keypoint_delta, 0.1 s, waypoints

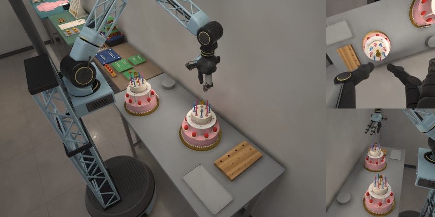R 157 667 862, -3 100 9, -23 -10 97, 34, tips 0 -30 176, 30 124 157, 0 28 179, -30 125 157. Camera 1075, -5 69 72, 100 8 0

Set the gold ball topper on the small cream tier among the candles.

R500490501501500494499500502t500500500i500500501m500501500r500499500
